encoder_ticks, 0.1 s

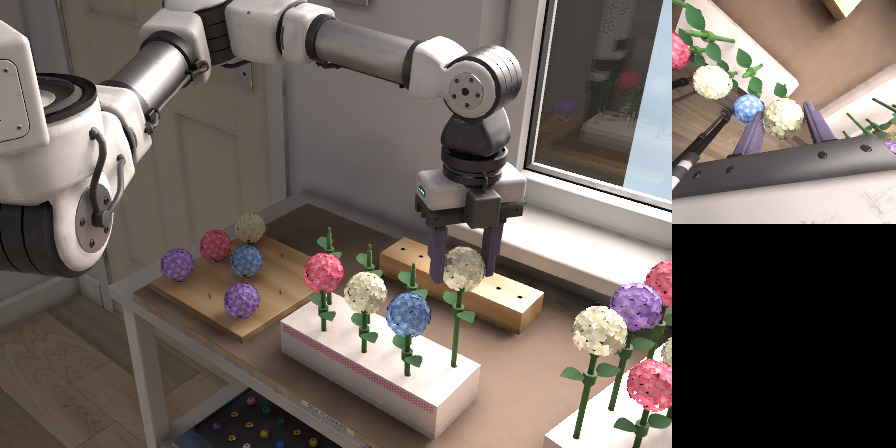R joints -42 104 88 116 77 86 40, 658 -126 965, 0 0 -100, 92 -40 0, 52. Torso joints 638. Base. Camera 120 -595 1408, 53 70 -48, 80 -60 0
1569,3230,3048,3365,2921,3027,2503,52,638,0,0,2048

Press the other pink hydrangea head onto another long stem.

1570,3250,3022,3355,2894,3050,2508,64,638,0,0,2048
